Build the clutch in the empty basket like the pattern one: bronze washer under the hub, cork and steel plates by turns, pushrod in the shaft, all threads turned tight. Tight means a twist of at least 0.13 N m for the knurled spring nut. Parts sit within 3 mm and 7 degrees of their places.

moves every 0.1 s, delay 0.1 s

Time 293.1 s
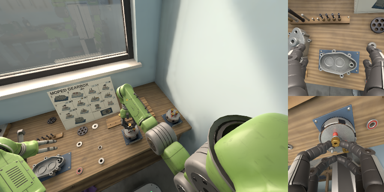C547 R483672338500595469600499499014t518485647i518515646m482508643r482495643e524615292 L368658297471591531590515542126t518574647i518426647m482426647r482574647e442625229

R497499503500560500500
R498499503501560500500
R499499504501560500500e513531480 Le499499501
R500499505500560500500
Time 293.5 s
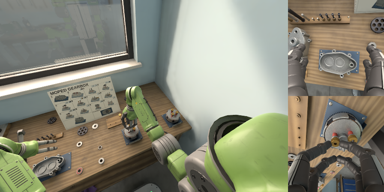C547 R480672339477595480564499423014t518484647i518514646m482508643r482495643e530630286 L368658297471591531590514542126t518574647i518426647m482426647r482574647e442625230

R502499505500560500500
R503499505500560500500
R504500505500561500500
R505500504500560500500
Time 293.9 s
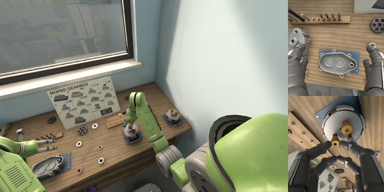C547 R479671343470595508472499404014t518484647i518514646m482508643r482495643e535641275 L368657297471591531590515542126t518574647i518426647m482426647r482574647e442624229

R505500504500560499500
R506500503500560499500
R506500502501560499500
R507499501501560500500
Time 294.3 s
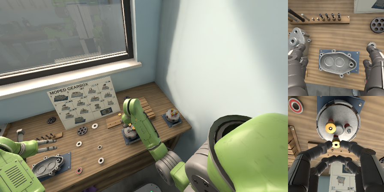C547 R481671345484595526413499450014t518486647i518516646m482508643r482495643e533643273 L367657297471591531590515542126t518574647i518426647m482426647r482574647e441624230

R507500500500560500500
R507500498500560500500
R507500497500560500500
R507500497500560500500e482479516 Le500501500
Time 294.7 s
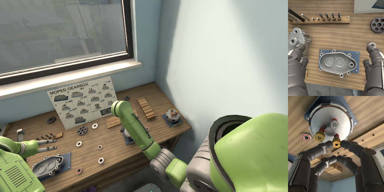C547 R484671346510595529406499535014t518487646i518516646m482508643r482495643e527641276 L367657297471591531590515542126t518574647i518426647m482426647r482574647e441624230

R506499496500559500500
R505499494500559499500
R504500494500558500500
R504499495500549500500
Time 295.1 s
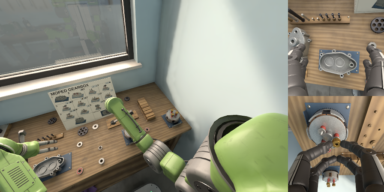C547 R486673343529595511467500594014t518487646i518516646m482508643r482495643e521633283 L368660297471591531590515542126t518574647i518426647m482426647r482574647e442626230

R503500496500536500500
R503500497500520500500
hold
R503500499500501500500
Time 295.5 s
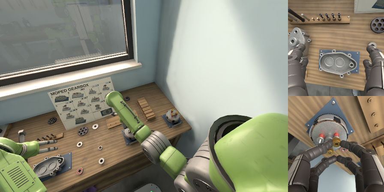C547 R487673341531595494521499598014t519486646i518516646m482508643r482495643e519623287 L368659297471591531590515542126t518574647i518426647m482426647r482574647e442626230

hold
hold
hold
R503500500500496501500t500505498i500492498m500497499r500503499
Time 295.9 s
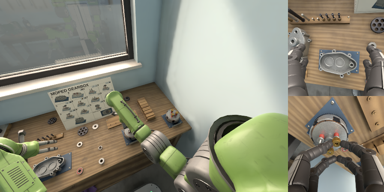C547 R487673341531595494523499597014t519487646i518516646m482508643r482495643e519623288 L368659297471591531590515542126t518574647i518426647m482426647r482574647e442626230

R503500500500491501500t500501500i500498500m500499500r500501500
R503498501500479500500t500499500i500501500m500501500r500499500
R503497503500466500500t500499500i500501500m500502500r500498500
R502496504500453500500t500498500i500502500m500502500r500498500
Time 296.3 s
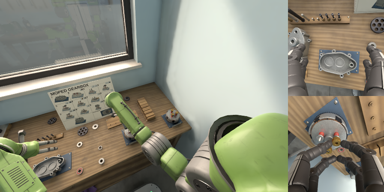C547 R487672342531595500503499600016t519485647i518518646m482509644r482494644e519624286 L368659297471591531590515542126t518574647i518426647m482426647r482574647e442626229

R500496504500445500500t500497500i500503500m500503500r500497500
R498497504500442500500t500495500i500504500m500507501r500491501
R497499504500441500500i500502500m500508502r500490502
R496500504500441500500m500507502r500491502
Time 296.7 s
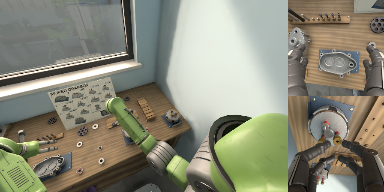C547 R486671345522595522430499572024t519481647i518521646m482514644r482488644e524629279 L367659297471591531590515542126t518574647i518426647m482426647r482574647e441626230

R495500503500441500500i500499500m500505502r500494502
R495500501500441500500
R496500499500441500500r500498501
R496499498500442500500m500501500
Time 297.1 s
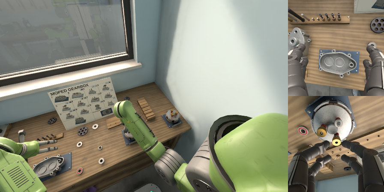C547 R482671346494595530402500483024t519480647i518520646m482520647r482481647e534633271 L367659297471591531590515542126t518574647i518426647m482426647r482574647e441626230

R495499497501442500500r500499500
R496500496500441501500
R497500495500440500500
R498499495500441500500
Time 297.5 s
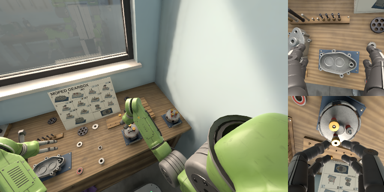C547 R480671345475595518440499420024t519480647i518520646m482520647r482480647e536633271 L367659297471591531590515542126t518574647i518426647m482426647r482574647e441626230

R499499494500441500500
R501499493500441501500
R502499493500440501500
R503499494500441500500
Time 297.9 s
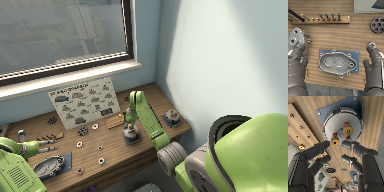C547 R479671341471595489532499405024t519480647i518520646m482520647r482480647e533626280 L367659297471591531590515542126t518574647i518426647m482426647r482574647e441626230

R504499494501441500500
R505499495501440500500
R505499496500440500500
R506499497500441500500
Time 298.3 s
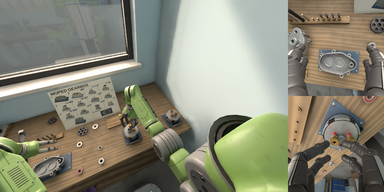C547 R481671339489595471593499462024t519480647i518520646m482520647r482480647e527614290 L367659297471591531590515542126t518574647i518426647m482426647r482574647e441626230

R507500497500441500500e483486511
R507500499500441500500e484496506
R507500500500440500500e485498502
R506500502500440500500e489498496
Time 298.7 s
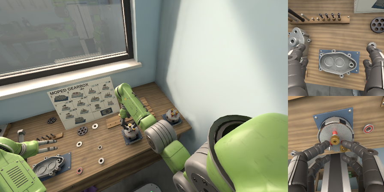C547 R485670339515595473589499546024t519480647i518520646m482520647r482480647e521609292 L368658297471591531590515542126t518574647i518426647m482426647r482574647e441625230

R506504502500442500500e492499492 Le499501501
R504504503500452500500e496497491 Le499503501
R503504503500464500500
R502502501500480500500
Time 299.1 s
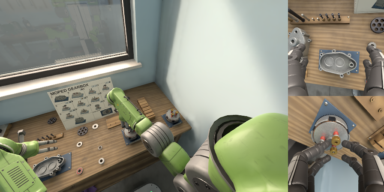C547 R486672340528595487543499590024t519480647i518520646m482520647r482480647e519609290 L368659297471591531590515542126t518574647i518426647m482426647r482574647e441626230

R501501500
Re500495500 Le500496500
hold
hold
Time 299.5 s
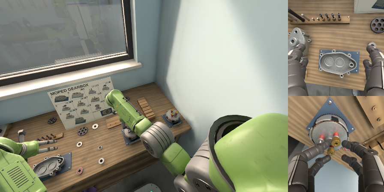C547 R487673341530595491532499595024t519480647i518520646m482520647r482480647e518606288 L367659297471591531590515542126t518574647i518426647m482426647r482574647e441626230

Rt500503500i500498500m500497500r500503500
R500499500500503500500t500505500i500495500m500495500r500505500
R499500500500512500500t500505500r500505500e498505506
R499500498500523501500t500505500i500495500m500495500r500505500
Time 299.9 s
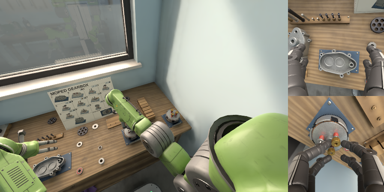C547 R486673341530595489536499593018t519483647i518517647m482517647r482483647e518606289 L367659297471591531590515542126t518574647i518426647m482426647r482574647e441625230

R499499496500539501500t500504498i500494498m500494498r500506498
R498499496500553500500t500512495i500483493m500484493r500516493
R497500496500559500500t500517491i500475487m500477488r500523488
R496499497500560500500t500515493i500478490m500484492r500516492
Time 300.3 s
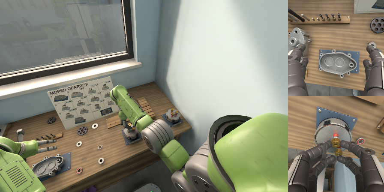C547 R484672339515595473589499546013t519485646i518515646m482506643r482494643e520610293 L368657297471591531590515542126t518574647i518426647m482426647r482574647e441625230

R496499498500560500500t500516493m500488494r500512494e515514498
R495499500500561500500t500515494i500479491m500489495r500511495
R495499501500561500500i500480491
R496499502500560500500
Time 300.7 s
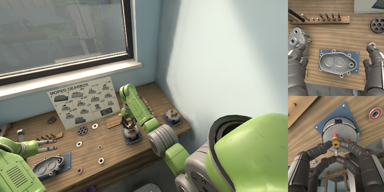C547 R481672339492595470596499471013t518486646i518515646m482506643r482494643e525616292 L368658297471591531590515542126t518574647i518426647m482426647r482574647e441625230

R497499503500560500500t500514494i500481492m500490496r500510496
R498499504501561500500t500513495i500482493m500492497r500509497
R498499505501561500500t500512495i500483493r500508497
R500499505500560500500i500484494m500493497r500507497
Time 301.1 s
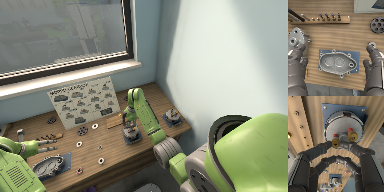C547 R479672341472595488538500408013t518486646i518515646m482506643r482494643e531631284 L368658297471591531590515542126t518574647i518426647m482426647r482574647e441625230

R501499505500560500500t500511496i500486495m500494498r500505498
R502500505500561500500t500510496i500487495m500496498r500504498
R503500505500561500500t500509496i500488495r500503498
R504499504500561500500t500509497i500489496m500497499r500502499
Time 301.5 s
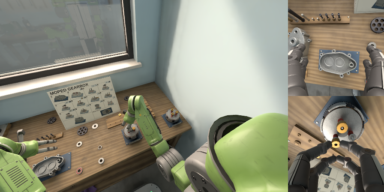C547 R479672344473595514454500411014t518485647i518515646m482506644r482494644e535640275 L367658297471591531590515542126t518574647i518426647m482426647r482574647e441625230

R505499504500561500500t501508497m500498499
R506499503500561500500i499489496e492499500
R507500501500561500500i499489496e488495504
R507500500500560500500i499490496m500498499r500502499e485494509
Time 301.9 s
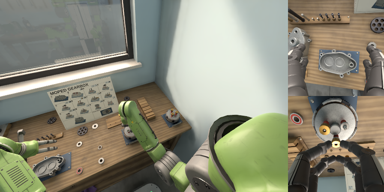C547 R482673346494595530402500480014t519485647i518515646m482507644r482493644e533643273 L367658297471591531590515542126t518574647i518426647m482426647r482574647e441626230

R507500498500560500500e482493513
R507500497500561500500t500507497i499490496e480489515 Le500501500
R506499496500561500500i499489496
R505499495500560500500t500508497i499488496r500503499
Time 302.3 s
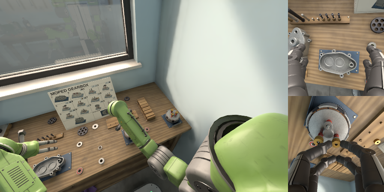C547 R485674345519595524422500563014t519486646i518516646m482507644r482493644e525640278 L367659297471591531590515542126t518574647i518426647m482426647r482574647e441626230

R503499495501560500500i499487496m500496499
R503499494501558500500i499487495m500496498r500504498
R502499494500549500500t500510496i499489496
R502499495500537500500t500509496i499489496
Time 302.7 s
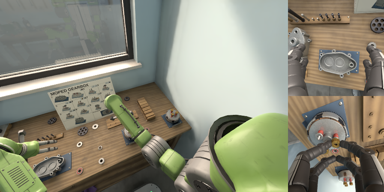C547 R486673343531595502496499600014t519485647i518515646m482506644r482493644e519630285 L367659297471591531590515542126t518574647i518426647m482426647r482574647e441626230

R501499497500521500500t500509497i499489496m500498499r500503499
hold
hold
hold
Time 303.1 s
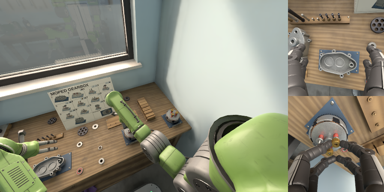C547 R486673341531595493522500597014t519485647i518515646m482507643r482493644e518623288 L368659297471591531590515542126t518574647i518426647m482426647r482574647e441626230

R502500500500497501500t500504498i500494498m500498499r500502499
R502499500500492501500t500499500i500499500m500499500r500500499
R502498501500480500500t500499500i500501500m500501500r500499500
R501496503500467500500t500499500i500502500m500502500r500498500
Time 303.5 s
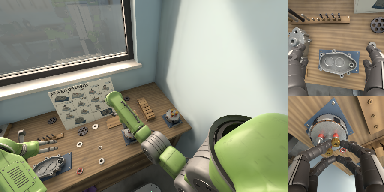C547 R487673342531595496514500599016t519484647i518516647m482507644r482493644e519624288 L368659297471591531590515542126t518574647i518426647m482426647r482574647e441626230

R500495504500455500500t500498500i500502500m500503500r500498501
R499496504500446500500t500497499i500503499m500503500r500497500
R499497504500442500500t500496500i500503500m500508502r500492502
R498498504501441500500t500498500m500509502r500491502
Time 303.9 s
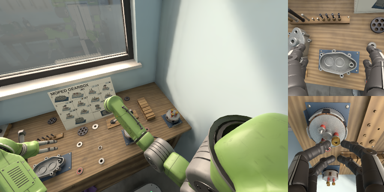C547 R486672344526595516447500585021t519481647i518519646m482510644r482490644e522628282 L368659297471591531590515542126t518574647i518426647m482426647r482574647e441626230

R496500503500441500500m500508502r500492502
R495500502500441500500m500505501r500495501
R496500501500442500500m500503501r500497501
R496500500500442500500
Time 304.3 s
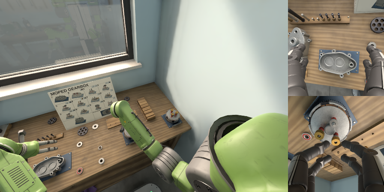C547 R483672346504595530401500515024t519480647i518520647m482519646r482481646e530633274 L367659297471591531590515542126t518574647i518426647m482426647r482574647e441626230

R495499499500441501500
R495499497500441501500r500499500
R496500496500441500500
R497500495500441500500
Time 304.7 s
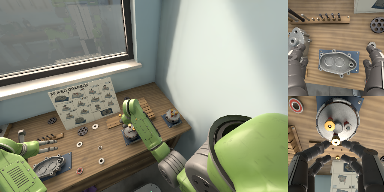C547 R480672346480595523424499435024t519480647i518520647m482520646r482480647e535634271 L367659297471591531590515542126t518574647i518426647m482426647r482574647e441626230

R498499494500441500500
R499499493500441500500
R500499494500441500500
R502499493500440501500
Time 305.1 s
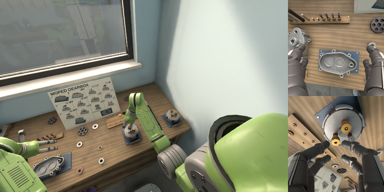C547 R478672343470595499499499400024t519480647i518520647m482520646r482480647e535630276 L367659297471591531590515542126t518574647i518426647m482426647r482574647e441626230

R504499494500440501500
R504499494500440500500
R505499495501441500500
R506500496501441500500
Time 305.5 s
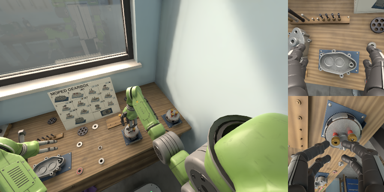C547 R480672340481595476576499435024t519480647i518520647m482520646r482480647e530620286 L367659297471591531590515542126t518574647i518426647m482426647r482574647e441626230

R506500497500440500500
R506499498500440500500e482485513
R507499499500441500500e484496506 Le500499500
R507500500500441500500e486496501 Le500499500
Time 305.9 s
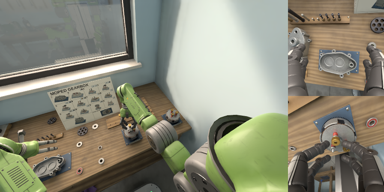C547 R483671339505595470599499515024t519480647i518520647m482520646r482480647e523609293 L368658297471591531590515542126t518574647i518426647m482426647r482574647e441626230

R506501502500440500500e488494496 Le499500501
R506504502500442500500e492501492
R504504503500451500500e496501491 Le499502501
R503503502500463500500
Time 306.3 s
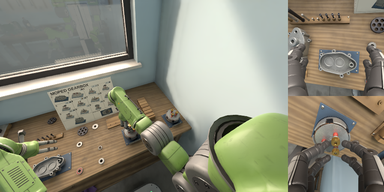C547 R486672340526595484555499584024t519480647i518520647m482520646r482480647e518609291 L368659297471591531590515542126t518574647i518426647m482426647r482574647e441626230

R502501501500480500500
hold
R501500500500499501500
hold
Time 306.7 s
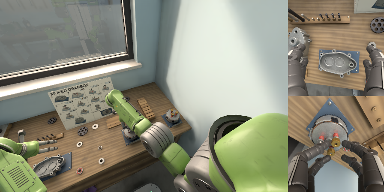C547 R486673341530595491532499595024t519480647i518520647m482520646r482480647e518607289 L367659297471591531590515542126t518574647i518426647m482426647r482574647e441627230

hold
R500499499500502500500t500503500i500497500m500498500r500503500
R500499499500504500500t500506500i500495500m500495500r500505500
R500499498500512500500i500495500r500505500
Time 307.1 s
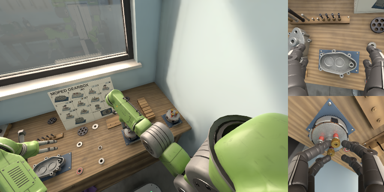C547 R486673341529595490533499594021t519481647i518519647m482519646r482481647e518607289 L367659297471591531590515542126t518574647i518426647m482426647r482574647e441627230

R500499498500523500500t500504500i500495500m500495500r500505500e499510508 Le500496500
R499499497500539500500t500505498i500492497m500494498r500507498
R498500496500553500500t500513494i500481491m500484492r500517492
R497500496500559500500t500518491i500475487m500479489r500522488
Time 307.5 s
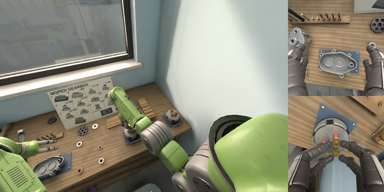C547 R485673340520595477577499564014t519485647i518515646m482509644r482492644e519611293 L368658297471591531590515542126t518574647i518426647m482426647r482574647e441625230

R496499497500560500500t500515493i500479490m500487493r500513493e512512503
R496499498500560500500t500513494i500481492m500492496r500508496e515509498
R495499499500560500500i500482492m500492497r500507497
R495499500500561500500m500493497
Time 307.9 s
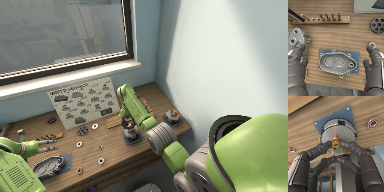C547 R482672339498595469600499493013t518486646i518515646m482506642r482495642e523614293 L368658297471591531590515542126t518574647i518426647m482426647r482574647e441625229

R495499502500561500500t500512495
R496499503500561500500
R497499504500560500500
R498499504500560500500i500483493r500507497
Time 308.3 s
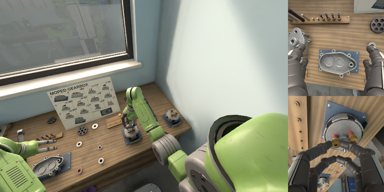C547 R479673340475595482557499418013t518486646i518515646m482506642r482494642e530628286 L367658297471591531590515542126t518574647i518426647m482426647r482574647e441625230

R499499505500560500500
R500499505500561500500
R501499505500561500500
R502499505500561500500m500494497r500506497
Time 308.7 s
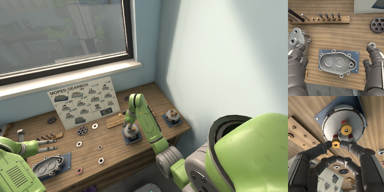C547 R479673343470595507474499403013t518486646i518515646m482506642r482494643e534639277 L367658297471591531590515542126t518574647i518426647m482426647r482574647e441625230

R504499505500561500500t500511495
R505499504500561500500
R506499503500561500500e492498500
R506499502500561500500e488495505
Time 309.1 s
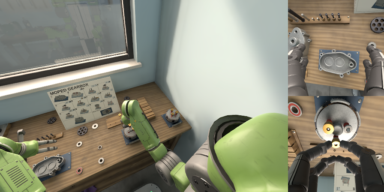C547 R481673346487595528409500459013t518486646i518515646m482506642r482494643e534643273 L367658297471591531590515542126t518574647i518426647m482426647r482574647e441625230

R506499500500560500500e484493509
R507500499500560500500t500513495m500492497r500508497e481491513 Le500501500
R507500498500561500500i499482492r500508496
R506499497500561500500
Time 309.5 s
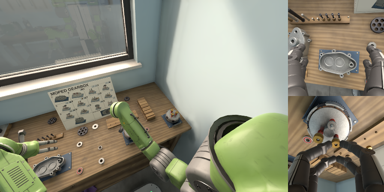C547 R485674346516595526416500554013t518486646i518515646m482506643r482494643e526640278 L367659297471591531590515542126t518574647i518426647m482426647r482574647e441626230

R505499496500561500500
R504499495500560500500t500512495i499483493m500493497r500507497
R503499494500559500500i499484494m500494497r500506497
R502499495500550500500t500512495i499485494
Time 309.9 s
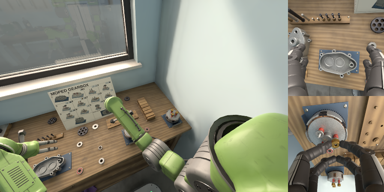C547 R486674343530595508476499597013t518485647i518514646m482506643r482494643e520634284 L368659297471591531590515542126t518574647i518426647m482426647r482574647e441626230

R502499496500538501500
R501499497500521501500t500511495i499486494m500495498r500505498
Ri499486494
Ri499486494
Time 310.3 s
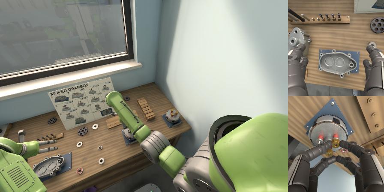C547 R486674342531595494522499598013t518485646i518515646m482506643r482494643e518624288 L368659297471591531590515542126t518574647i518426647m482426647r482574647e441626230

R502499499500500500500i499486494
Rt501512495i499485494m500494497r500506497
Ri499484494
Rt500509497i499488496m500495498r500505498
R501499500500497500500t500503499i500496499m500498500r500502500
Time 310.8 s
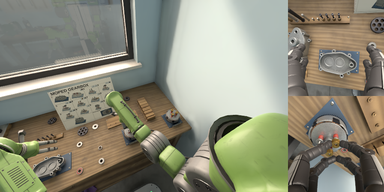C547 R486674342531595494522499598013t519485646i518515646m482506643r482494643e518624288 L368659297471591531590515542126t518574647i518426647m482426647r482574647e442626230

R501499500500492500500t499499500i500501500m500501500r500499500
R502498501500481501500t500499500m500501500r500499500
R502496503500468501500t500498500i500502500m500502500r500498500
R501495504500454500500t500498500m500503500r500498500
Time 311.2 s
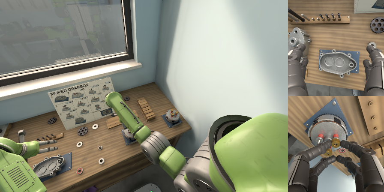C547 R486674342531595498508500600017t518483647i518517647m482507643r482493643e519625287 L368659297471591531590515542126t518574647i518426647m482426647r482574647e441626230

R499496504500445500500t500497500i500503500m500504500r500496500
R498498504500442500500m500506501r500494501
R497499504500442500500m500508502r500492502
R497499503500442500500i500501500m500507503r500492503
